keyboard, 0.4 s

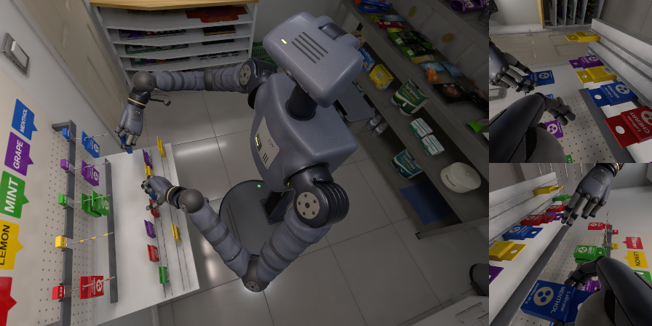R -380 716 467, -67 71 -21, 31 0 -95, 47, tips 15 15 125, 24 77 125, 7 77 125, -10 40 58, -21 41 53. L -271 774 265, -76 60 -25, 31 0 -95, 63, tips 15 -8 125, 24 -85 125, 7 -86 126, -10 -41 66, -21 -39 59. Base. Camera 948, 8 88 47, 100 -9 0

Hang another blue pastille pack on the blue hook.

R> a16 r6 w2 x15 ring 0 1 -1 L> d27 f47 w4 k1 e1 j4 x1 ring 0 1 0
